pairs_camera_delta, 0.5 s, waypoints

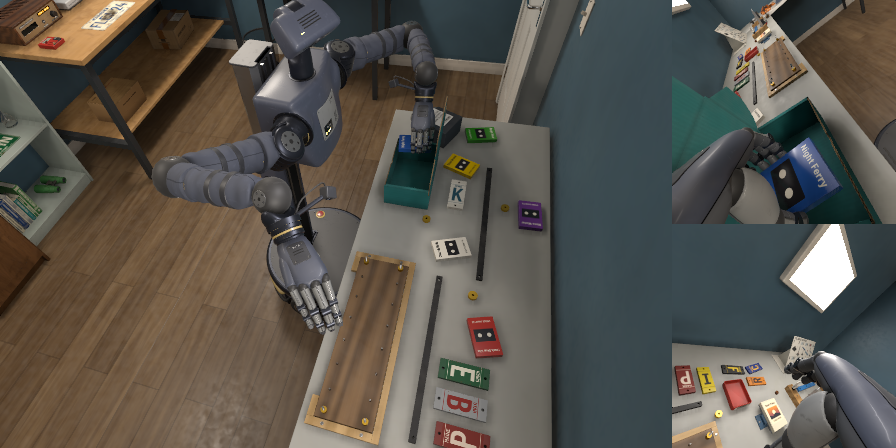R -22 148 798, 22 81 53, 37 44 -82, 96, tips 15 -12 123, 21 106 124, 4 106 125, -13 107 122, -28 104 102. L 271 -279 1434, 7 60 80, 14 -80 58, 65, tips 15 -7 125, 21 -87 125, 4 -87 125, -12 -87 122, -28 -84 109. Base. Camera 1135, -8 -60 -80

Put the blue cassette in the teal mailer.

R: position x=+0 y=+0 z=+0 rotation rx=+0.1 ry=+0.0 rz=+0.0 | L: position x=-6 y=+44 z=-33 rotation rx=+0.1 ry=+4.9 rz=+6.6 grip=-15 thumb thumb_x=+0 thumb_y=-21 thumb_z=-2 index index_x=+0 index_y=+12 index_z=-1 middle middle_x=+0 middle_y=+7 middle_z=-1 ring ring_x=+0 ring_y=+3 ring_z=+0 | base forward=+0 left=+0 turn_left=+0.0
